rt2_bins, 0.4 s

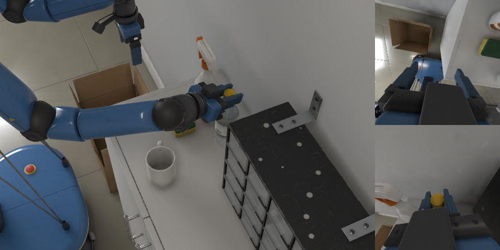R 695 -366 214, 89 24 -38, 26 -97 0, 30. L 525 -38 146, 0 0 -100, 0 -100 0, 94. Camera 263 -1099 1239, 23 54 -81, 92 -40 -1

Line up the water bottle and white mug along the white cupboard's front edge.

0 128 128 145 128 128 128 255 128 128 128 128 128 128 0
